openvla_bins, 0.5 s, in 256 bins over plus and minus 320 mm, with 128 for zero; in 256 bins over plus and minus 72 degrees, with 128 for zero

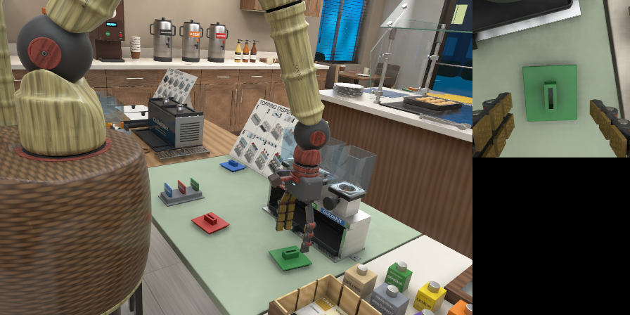R 150 202 890, -9 93 36, 39 36 -85, 90. Base. Camera 1337, 8 -93 -36

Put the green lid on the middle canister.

128 129 129 128 128 128 175 128 128 128
